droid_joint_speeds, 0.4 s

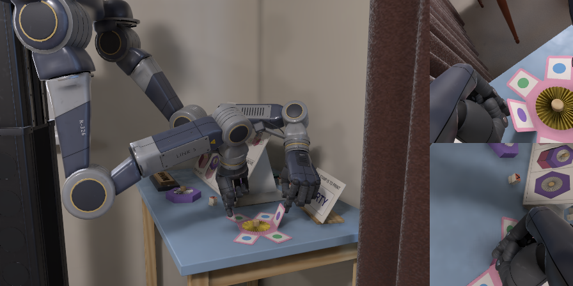R joints 4 12 -21 96 33 -94 -77, 392 -46 48, 14 -11 -98, -13 98 -13, 0, tips 21 44 80, 17 48 125, 6 43 74, -10 40 66, -22 39 60. L joints -10 46 -11 46 41 -83 -58, 529 -24 49, -21 4 -98, -20 98 8, 0, tips 21 -44 81, 18 -47 124, 6 -44 75, -10 -40 66, -22 -39 60. Torso joints 619. Base. Camera 369 -886 369, -1 98 -18, 100 1 -2

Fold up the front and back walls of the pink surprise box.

[0.03, -0.10, 0.02, 0.07, -0.03, 0.33, -0.18, 1.00, 0.000, 0.000, 0.000, 0.000, 0.000, 0.000, 0.000, 0.000, 0.000, 0.000, 0.000, 0.000, 0.000, 0.000, 0.000, -0.01, -0.04, 0.05, 0.01, 0.08, -0.16, 0.11, 1.00, 0.000, 0.000, 0.000, 0.000, 0.000, 0.000, 0.000, 0.000, 0.000, 0.000, 0.000, 0.000, 0.000, 0.000, 0.000, 0.000, 0.000, 0.000, 0.000]
